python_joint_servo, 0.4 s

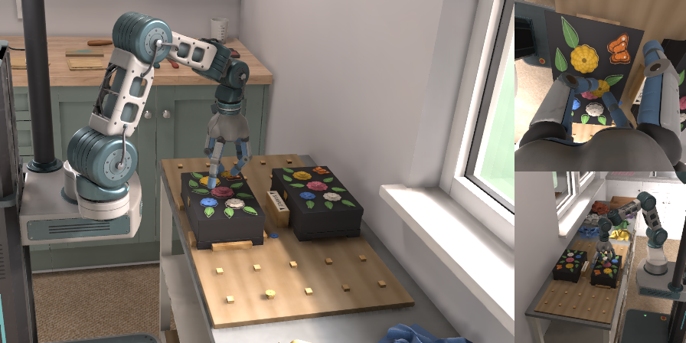R joints 83 -115 16 105 1 58 66, 401 31 153, 2 0 -100, 82 -58 1, 16, tips 0 -17 156, 97 0 156, 0 18 156, -100 0 155. Torso joints 535. Base. Camera 45 -1431 837, 26 87 -42, 96 -26 7
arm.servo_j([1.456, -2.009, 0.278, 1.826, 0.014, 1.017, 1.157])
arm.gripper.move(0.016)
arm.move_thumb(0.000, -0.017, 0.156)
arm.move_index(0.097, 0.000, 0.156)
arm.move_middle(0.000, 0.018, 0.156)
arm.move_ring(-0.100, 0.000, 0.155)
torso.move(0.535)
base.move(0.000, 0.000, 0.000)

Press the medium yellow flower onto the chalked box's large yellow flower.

arm.servo_j([1.355, -2.058, 0.229, 1.937, 0.003, 0.968, 1.323])
arm.gripper.move(0.001)
arm.move_thumb(0.000, -0.013, 0.154)
arm.move_middle(0.000, 0.011, 0.152)
arm.move_ring(-0.097, 0.000, 0.156)
